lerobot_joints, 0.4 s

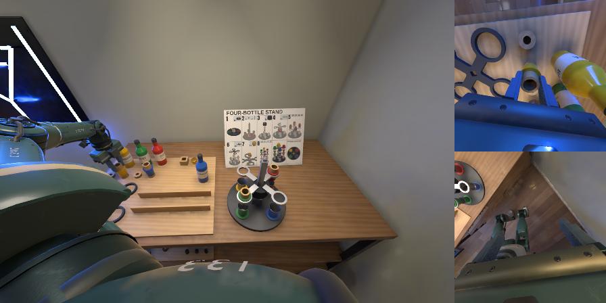R joints -6 126 38 117 -45 96 -136, 310 -278 460, 0 0 -100, 0 -100 0, 110. L joints 74 84 -111 45 -63 63 -122, 281 742 80, 1 0 -100, 97 23 1, 32. Torso joints 439. Base. Head 30 40. Camera 103 42 596, 66 38 -64, 50 -87 0
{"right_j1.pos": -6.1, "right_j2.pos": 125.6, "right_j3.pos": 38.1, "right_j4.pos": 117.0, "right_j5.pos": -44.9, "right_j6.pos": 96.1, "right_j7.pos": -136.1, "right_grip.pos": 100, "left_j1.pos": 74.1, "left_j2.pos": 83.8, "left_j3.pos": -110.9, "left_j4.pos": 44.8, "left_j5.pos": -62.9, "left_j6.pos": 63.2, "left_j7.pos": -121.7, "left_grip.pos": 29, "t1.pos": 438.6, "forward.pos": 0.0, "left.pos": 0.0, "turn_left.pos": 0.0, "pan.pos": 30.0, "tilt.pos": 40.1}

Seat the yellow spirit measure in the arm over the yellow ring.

{"right_j1.pos": -6.0, "right_j2.pos": 125.5, "right_j3.pos": 38.1, "right_j4.pos": 117.0, "right_j5.pos": -44.9, "right_j6.pos": 96.1, "right_j7.pos": -136.0, "right_grip.pos": 100, "left_j1.pos": 79.3, "left_j2.pos": 88.1, "left_j3.pos": -108.0, "left_j4.pos": 51.0, "left_j5.pos": -71.0, "left_j6.pos": 67.2, "left_j7.pos": -116.9, "left_grip.pos": 24, "t1.pos": 438.6, "forward.pos": 0.0, "left.pos": 0.0, "turn_left.pos": 0.0, "pan.pos": 29.9, "tilt.pos": 40.0}
